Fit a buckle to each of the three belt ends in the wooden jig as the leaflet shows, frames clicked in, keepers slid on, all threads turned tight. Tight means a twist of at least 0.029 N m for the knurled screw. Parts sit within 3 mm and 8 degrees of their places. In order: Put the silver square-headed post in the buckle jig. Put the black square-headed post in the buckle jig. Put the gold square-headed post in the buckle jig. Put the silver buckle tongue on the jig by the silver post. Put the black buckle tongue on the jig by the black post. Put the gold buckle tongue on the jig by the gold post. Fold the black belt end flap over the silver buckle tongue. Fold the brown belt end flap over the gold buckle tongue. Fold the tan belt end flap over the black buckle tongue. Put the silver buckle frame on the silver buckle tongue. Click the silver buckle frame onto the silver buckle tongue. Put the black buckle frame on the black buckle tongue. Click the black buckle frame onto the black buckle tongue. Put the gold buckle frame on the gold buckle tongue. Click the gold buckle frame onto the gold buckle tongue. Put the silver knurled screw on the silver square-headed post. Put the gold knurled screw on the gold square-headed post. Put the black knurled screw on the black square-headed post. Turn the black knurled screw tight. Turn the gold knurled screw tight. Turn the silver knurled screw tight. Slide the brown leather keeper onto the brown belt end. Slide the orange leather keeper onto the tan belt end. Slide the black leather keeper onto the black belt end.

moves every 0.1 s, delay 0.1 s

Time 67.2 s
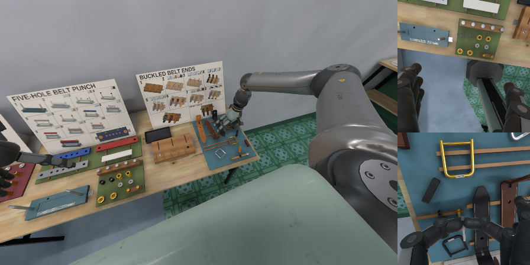C554 R543666381486599495406485470000t500490629i523584642m500507630r477587640e596558334 L389592280500600500592500538126t500576645i523426647m500426647r477426647e366513211 E478554

R451499481
R451499481
R451499481i500501499r500501500
R451499481
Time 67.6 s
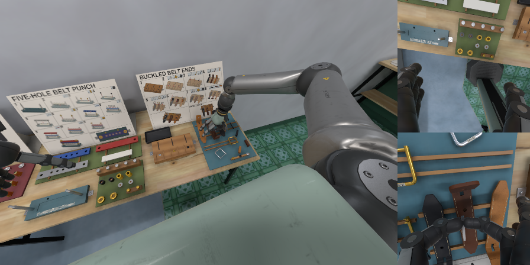C554 R522666373485599494406484470000t500490629i523586641m500507630r477586641e587559338 L389592280500600500592500538126t500576645i523426647m500426647r477426647e366513211 E478554

R451499481
R452500482e463503511
R451500482
R451499482500500500500
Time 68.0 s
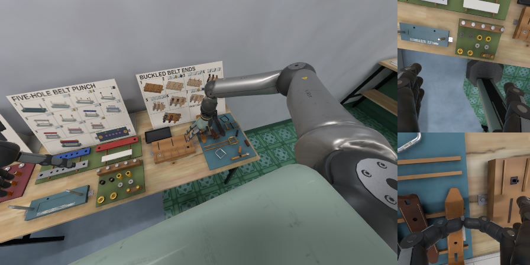C554 R500666365485599494406484470000t500490629i523587640m500507630r477587640e574561343 L389592280500600500592500538126t500576645i523426647m500426647r477426647e367513211 E478554

R452499481499500500500
R451499481
R452499482
R452499482e454503499
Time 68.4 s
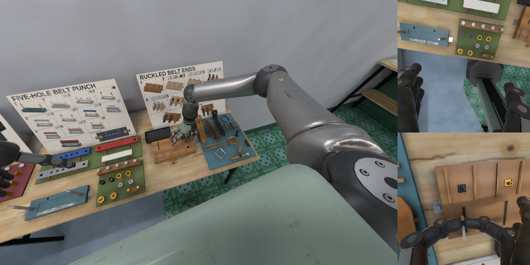C554 R479666357485599493406484471000t500490629i523587640m500507630r477587641e557564345 L389592280500600500592500538126t500576645i523426647m500426647r477426647e367513211 E478554

R453499482
R452498482
R453499481
R458500484
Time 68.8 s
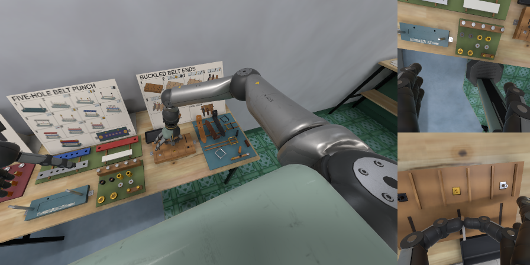C554 R458666349485599493406484471000t500490629i523587640m500507630r477587641e538566343 L389592280500600500592500538126t500576645i523426647m500426647r477426647e367513211 E478554

R464500486
R473502489
R482503492
R491502496
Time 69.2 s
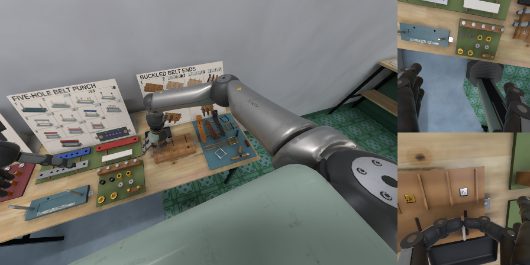C554 R443667344485599493406484471000t500490629i523587640m500507630r477587641e522568338 L389592280500600500592500538126t500576645i523426647m500426647r477426647e367513211 E478554

hold
hold
hold
hold
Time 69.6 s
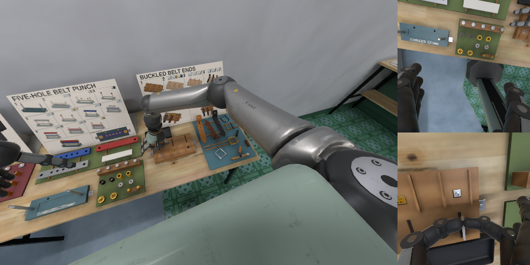C554 R441667344485599493406484471000t500490629i523587640m500507630r477587641e520569337 L389592280500600500592500538126t500576645i523426647m500426647r477426647e367513211 E478554

hold
R503499499
hold
R502499500499500500500
hold
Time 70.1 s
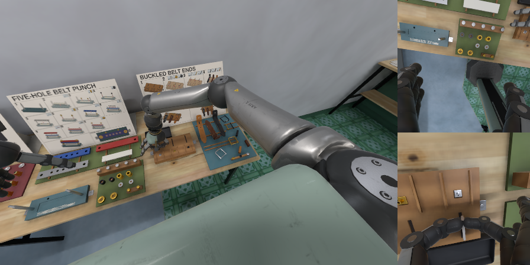C554 R442667344485599493406484471000t500490629i523587640m500507630r477587641e520569337 L389592280500600500592500538126t500576645i523426647m500426647r477426647e367513211 E478554

R501500499500500500500
hold
R502502499501499500500
R502505500
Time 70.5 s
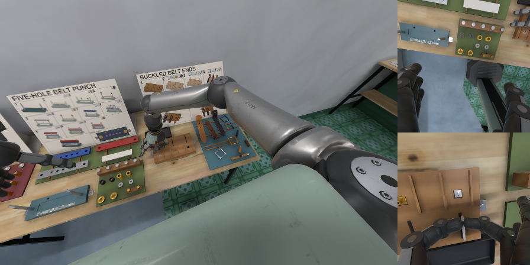C554 R442668344485599493406484471000t500490629i523587640m500507630r477587641e520569337 L389592280500600500592500538126t500576645i523426647m500426647r477426647e367513211 E478554

R502505499500499500500
R501504499
R502502499
hold
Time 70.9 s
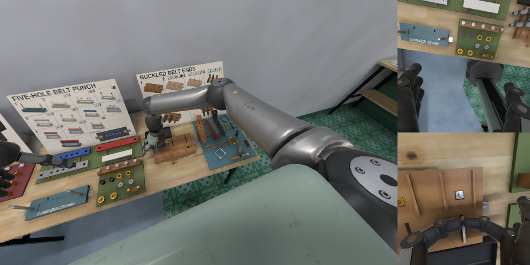C554 R442670344486599493406484469000t500490629i523587640m500507630r477587641e519570337 L389592280500600500592500538126t500576645i523426647m500426647r477426647e367513211 E478554

R503499500e499497500
hold
R501500501501500501500
R500501501
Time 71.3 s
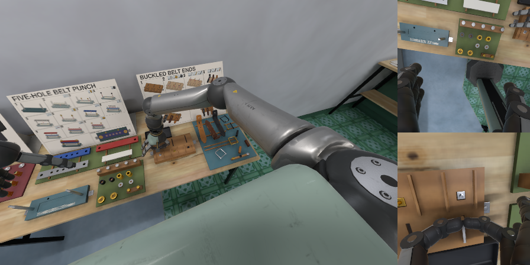C554 R442670344485599493406484469000t500490629i523587640m500507630r477587641e520569337 L389592280500600500592500538126t500576645i523426647m500426647r477426647e367513211 E478554

R500501500502500501500
R501501500
hold
R501500500501500500500
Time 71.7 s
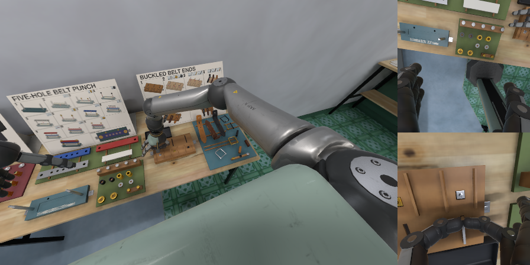C554 R442671344484599495406483469000t500490629i523587640m500507630r477587641e520570337 L389592280500600500592500538126t500576645i523426647m500426647r477426647e367513211 E478554

hold
hold
Rm500498499r500499500
Rt500501500m500499500r500499500
Rt500499500m500501500r500501500
